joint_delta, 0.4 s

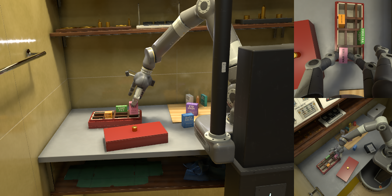R joints -19 26 18 105 5 37 22, 526 404 141, 10 39 -91, 99 -14 5, 22, tips 0 -23 176, 30 100 174, 0 22 178, -30 101 174. Torso joints 720. Camera -865 492 606, 95 -11 -31, -13 -99 -4

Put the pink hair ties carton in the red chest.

R502505505500502499490485t500505498i500500499m500492497r500500500
